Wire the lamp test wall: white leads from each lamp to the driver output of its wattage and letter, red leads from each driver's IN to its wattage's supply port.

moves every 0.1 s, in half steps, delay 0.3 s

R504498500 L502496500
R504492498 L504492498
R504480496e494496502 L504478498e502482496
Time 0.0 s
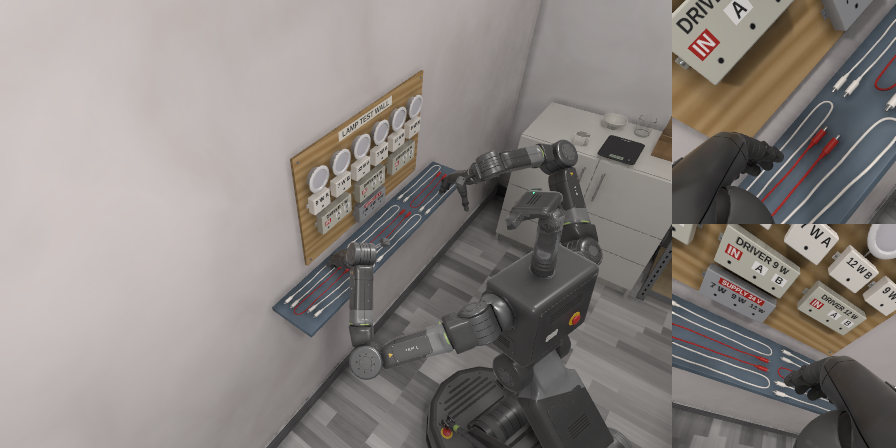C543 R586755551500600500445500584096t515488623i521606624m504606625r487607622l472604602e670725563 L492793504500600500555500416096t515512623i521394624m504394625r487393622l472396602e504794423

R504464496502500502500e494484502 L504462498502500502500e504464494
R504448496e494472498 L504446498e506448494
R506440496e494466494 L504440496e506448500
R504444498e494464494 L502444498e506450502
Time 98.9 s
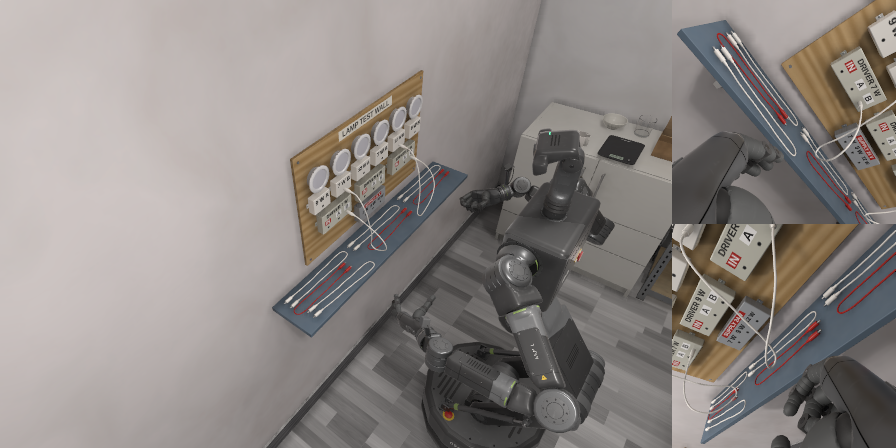C543 R607787576431506428433533567009t517530606i518564607m506544574r490541566l478539560e721797554 L543786470532506595590468472096t515512623i521394624m504394625r487393622l472396602e614767375

B501430500
B501434500
B501436500
B500440500
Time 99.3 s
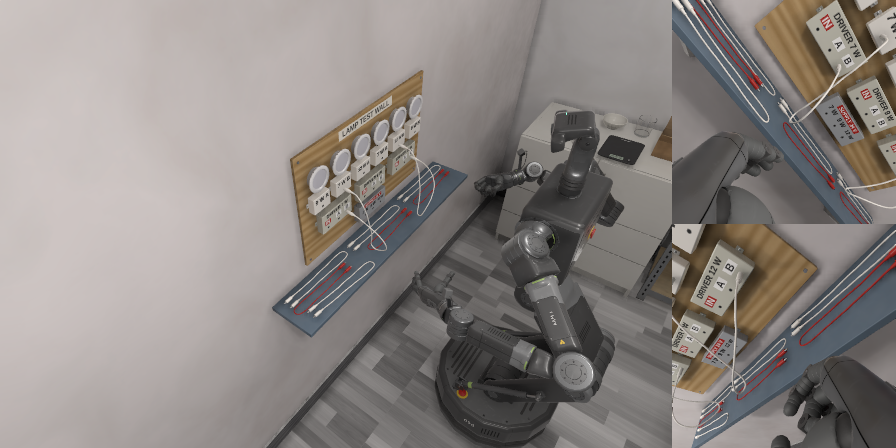C543 R629786602431506428433533567009t517530606i518564607m506544574r490541566l478539560e741797577 L565786496532506595590468472096t515512623i521394624m504394625r487393622l472396602e634767398

B500443500
B500448500
B500454500
B500459500
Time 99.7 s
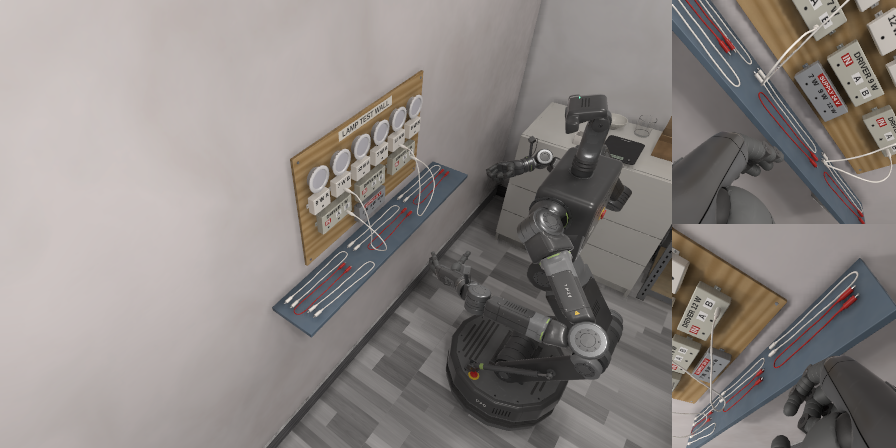C543 R645787623431506428433533567009t517530606i518564607m506544574r490541566l478539560e757797598 L581786517532506595590468472096t515512623i521394624m504394625r487393622l472396602e650767419

B500464500
B500470500
B500476500
B500482500
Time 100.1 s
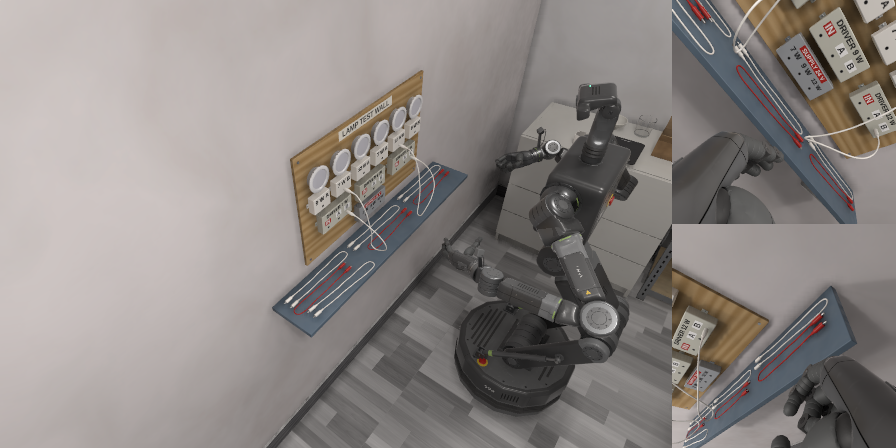C543 R657787637431505428433533567009t517530606i518564607m506544574r490541566l478539560e770797613 L593786531532506595590468472096t515512623i521394624m504394625r487393622l472396602e663767434

B500488500
B500494500
hold
hold
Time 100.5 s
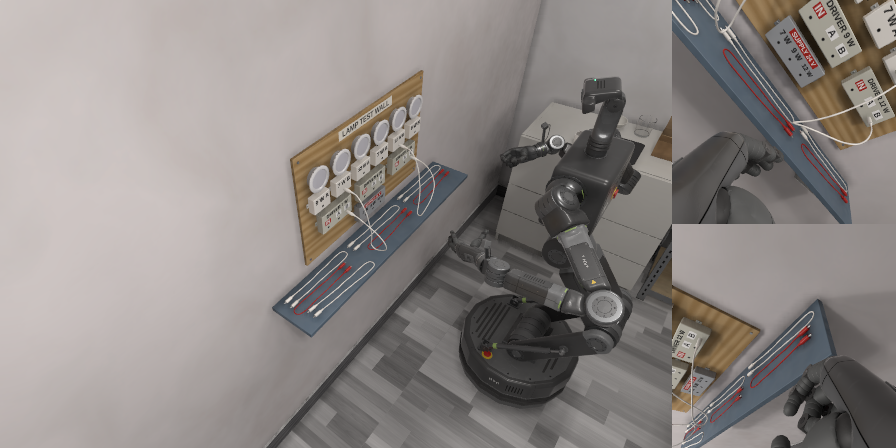C543 R665787646431505428433533567009t517530606i518564607m506544574r490541566l478539560e777797621 L601786540532506595590468472096t515512623i521394624m504394625r487393622l472396602e670767442

hold
hold
hold
hold
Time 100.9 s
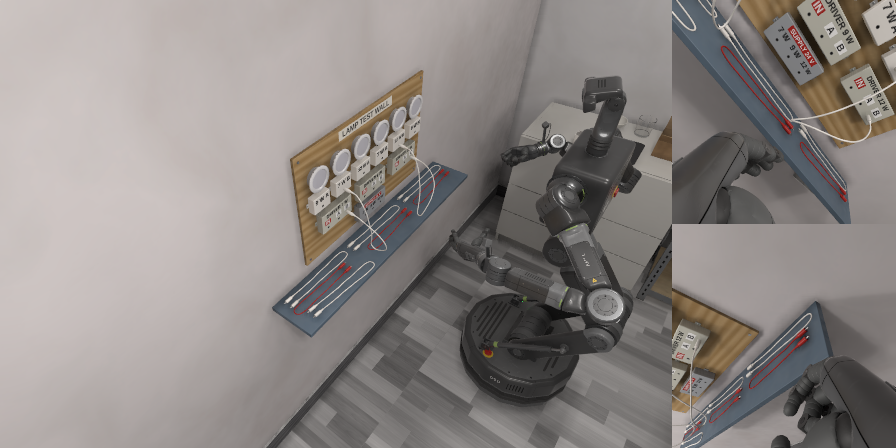C543 R666787647431506428433533567009t517530606i518564607m506544574r490541566l478539560e778797622 L602786541532506595590468472096t515512623i521394624m504394625r487393622l472396602e671767443

Li499500500m500513500r500505501
Li497500500m500539491r500528499l501515506
Li495500500m501556468r501560478l505546502
Li495500500m502545454r502558452l507563477
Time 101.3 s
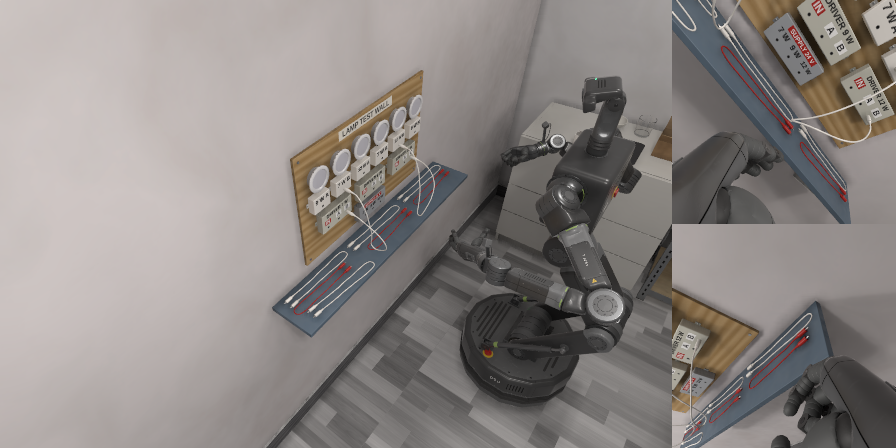C543 R666787647431506428433533567009t517530606i518564607m506544574r490541566l478539560e778797622 L602786541532506595590468472096t515512623i521394624m504394625r487393622l472396602e671767443

Lm502522461r504533448l506546454
Lr502507467l503517460
Ll501500479
Lm500500498r500500498
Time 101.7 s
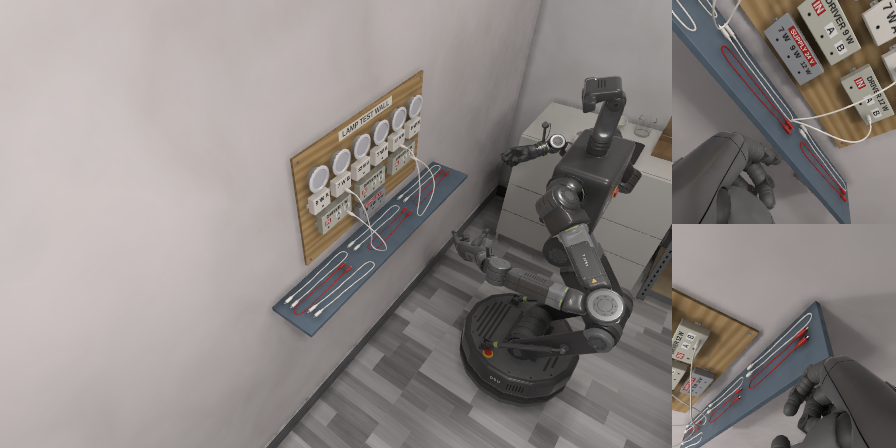C543 R666787647431506428433533567009t517530606i518564607m506544574r490541566l478539560e778797622 L602786541532506595590468472074t515512623i516395624m505451595r488453599l475444603e671767443

Lr500500499
Ll500500498
hold
hold
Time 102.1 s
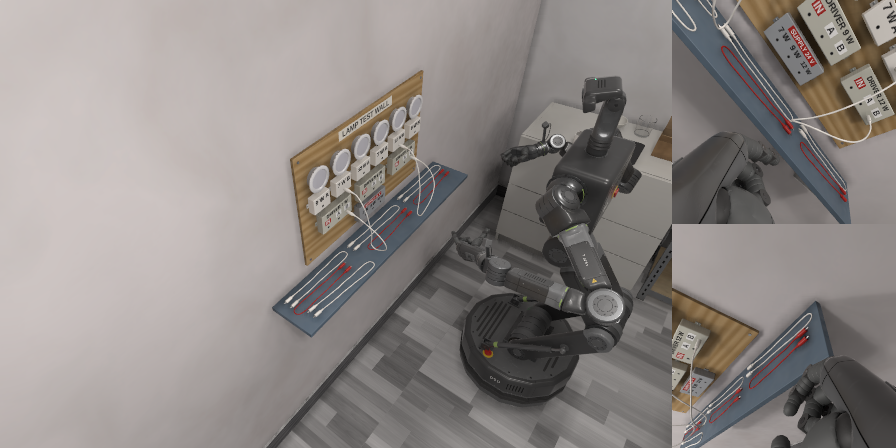C543 R666787647431506428433533567009t517530606i518564607m506544574r490541566l478539560e778797622 L602786541532506595590468472072t515512623i515395624m506456575r490460566l479461561e671767443

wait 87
L483504519492506506500t500499500i500504501e466506496
L466508541483512513500t500494502i500512502e420508492
L443514570471520523500t500488501i500517497e360508494
L428518587463524526500t500486500i500514494e323502508
L420520599459526530500t500489498i500511488e301492529
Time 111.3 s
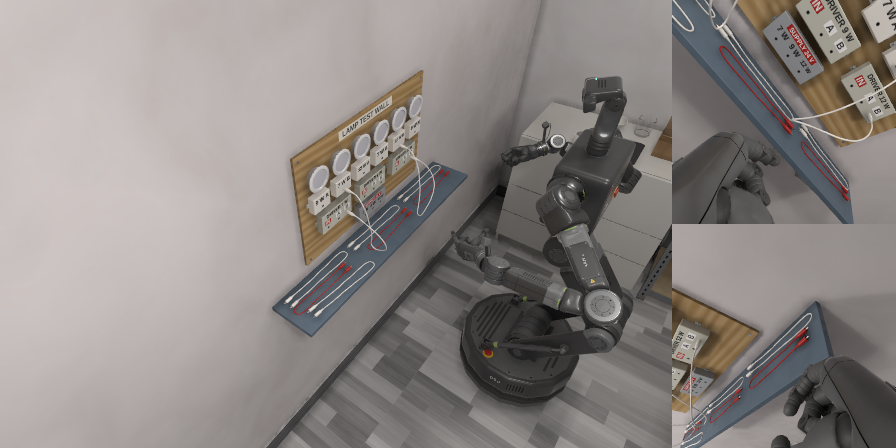C543 R666786647431506428433533567009t517530606i518564607m506544574r490541566l478539560e778797622 L600787543534509594590469471070t515511623i515397624m506456575r490460566l478461560e669768443

L422518597459526530500t500491493i501511486e298458543
L439514575467520527500t500489486i501511489e340438539
L460508548477512519500t500490485i501510495e393434531
L475506531485508511500t501489489i501509499
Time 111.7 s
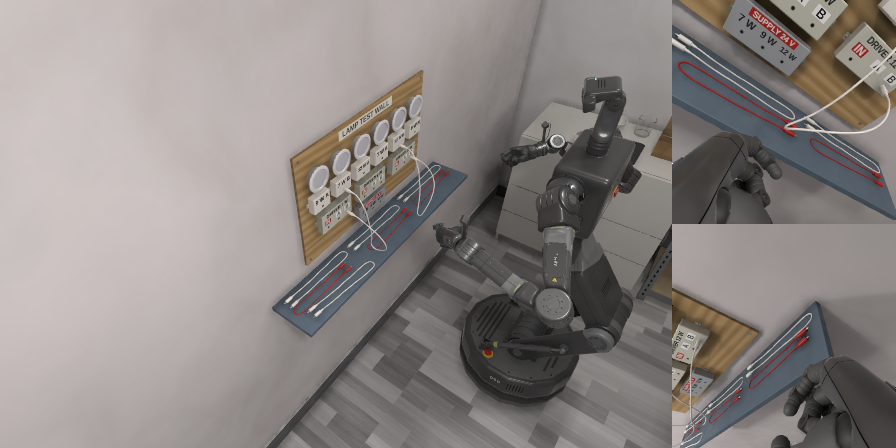C543 R665787647431506428433533567009t517530606i518564607m506544574r490541566l478539560e777797622 L587791559544537582590477462044t515496623i515418616m506456575r490460566l478461560e637769444

L481506529488508509500t501489495i501511500e437448527
L477506529488508509500t501490498i501512500e439448531
L475506529488506509500t501490499i501510500e455476528
L471506529486506509500i501505500e469518533
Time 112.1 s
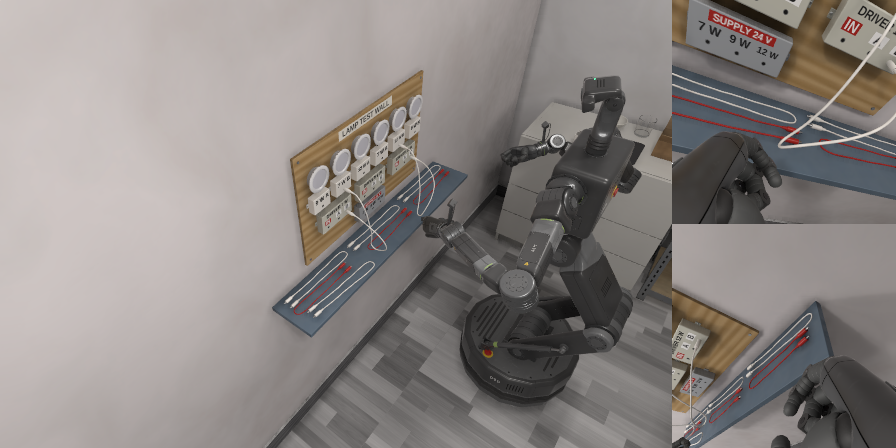C543 R666786647431506428433533567009t517530606i518564607m506544574r490541566l478539560e778797622 L580794568546554571588481457023t516482607i517431608m506456575r490460566l478461560e612757451

L466508541483510513500t501493500i501503500e478582549
L458510554479514517500t500493500i500502500e475612575
L453512562475518519500t500498500i500503499e468616599
L447516572471520523500t500496496i501509495m500500498r500500498l500500498e457588618
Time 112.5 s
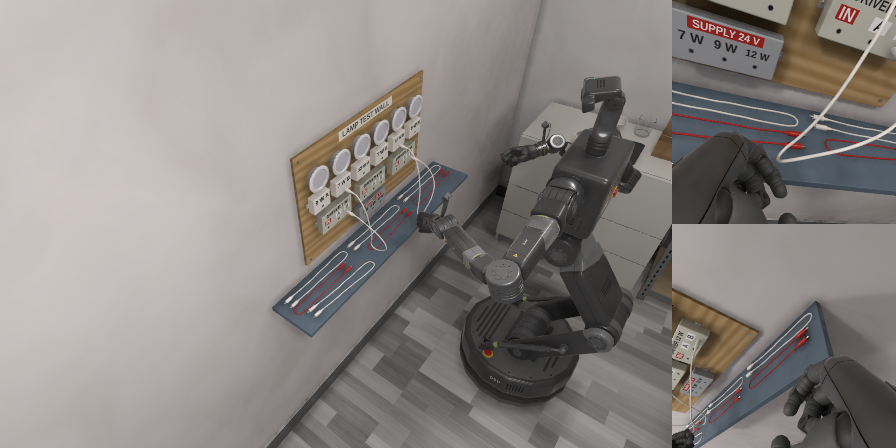C543 R665787647431506428433533567009t517530606i518564607m506544574r490541566l478539560e778797622 L575795572546561564587483454007t517471606i518442608m506456574r490460566l478461560e602753457

L438528583465524526500t500499500i500500499m499500500r500500501l501500500e446562638
L442534582465522528500t500499500i500501500m500500501r500500501
L455534566469520525500t501493498i501505498m500500498r500499499l500500499
L474524539479512517500t500499501i499497502m501500500r499500500l500500501
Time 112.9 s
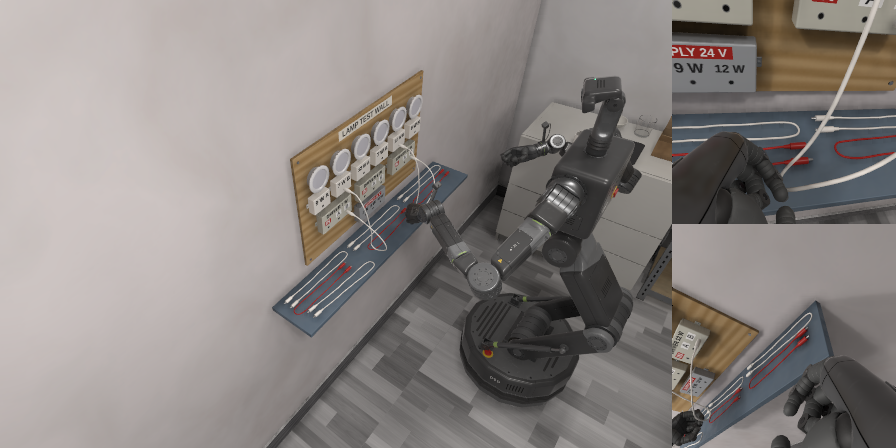C543 R665787647431506428433533567009t517530606i518564607m506544574r490541566l478539560e778797622 L565800584544578546583485446000t518465605i519448606m506456573r490460565l478461559e596773474

L489510516i499496502m500500501r500500501l500500501
L498502502t500502502r500500501l500500501
hold
hold
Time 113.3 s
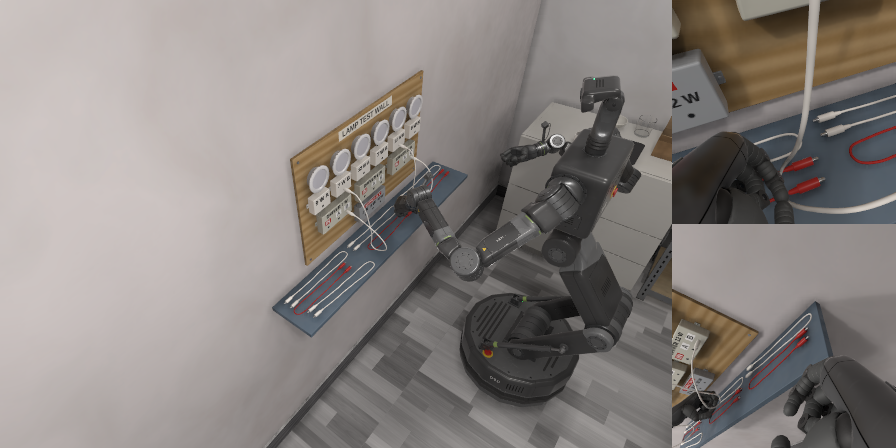C543 R665787647431506428433533567009t517530606i518564607m506544574r490541566l478539560e778797622 L557806594536590525578486439000t518462605i519447607m507457573r490460565l479461559e588777495

hold
hold
L498500500
L498500498
hold
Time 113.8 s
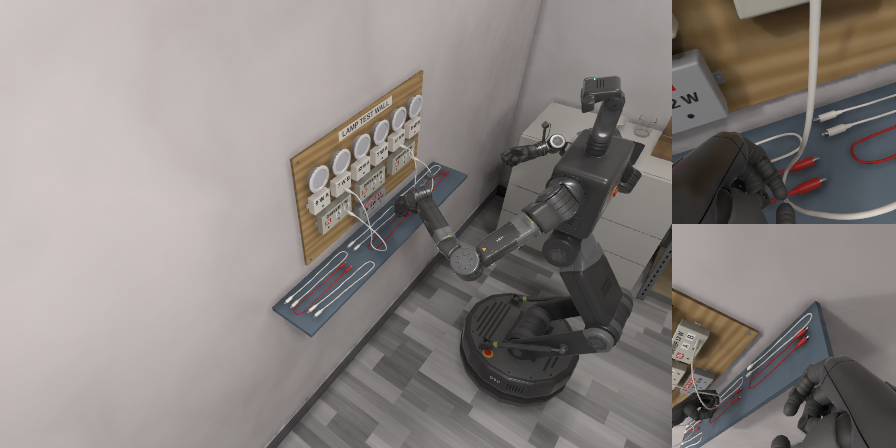C543 R666787647431506428433533567009t517530606i518564607m506544574r490541566l478539560e778797622 L557806594536590525578486439000t518463606i519444608m506456575r490460566l478461560e588778496

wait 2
L502504506t500503500i500497500
L506508510t500508501i499491500
L509512514t499513500i498486499
L509512512t499515500i498483500
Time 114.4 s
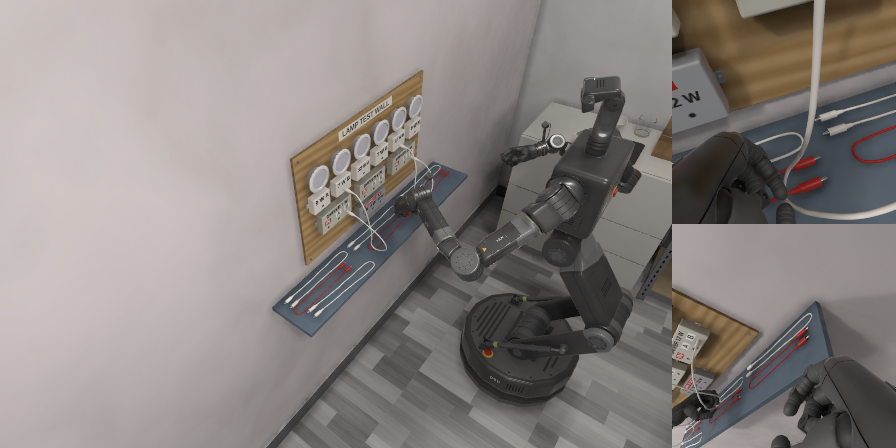C543 R666787647431506428433533567009t517530606i518564607m506544574r490541566l478539560e778797622 L557806594536590525578486439000t518463606i519444608m506456575r490460566l478461560e588778496

L509512512t497517504i497483505
L509512512t497516512i498483514
L509514514t498514515i499490514
L507516512
